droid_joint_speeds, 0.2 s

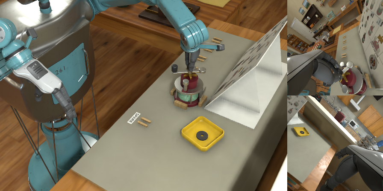R joints 141 69 -82 118 -85 99 -130, 433 -305 316, 0 0 -100, 100 0 0, 96, tips 15 -12 123, 21 106 124, 4 106 125. L joints 130 2 -136 50 125 -114 154, 568 193 172, 0 0 -100, 57 -82 0, 17, tips 15 -31 125, 24 -63 125, 6 -63 126. Torso joints 220. Base. Camera 993 -702 944, -42 60 -68, 83 55 -3

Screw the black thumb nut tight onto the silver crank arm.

[0.00, 0.00, 0.00, 0.00, 0.00, 0.00, 0.00, 0.00, 0.000, 0.000, 0.000, 0.000, 0.000, 0.000, 0.000, 0.000, 0.000, -0.03, 0.02, 0.01, 0.06, -0.01, 0.05, 0.05, 0.97, 0.000, 0.000, 0.000, 0.000, 0.000, 0.000, 0.000, 0.000, 0.000, 0.000, 0.000, 0.000, 0.00]
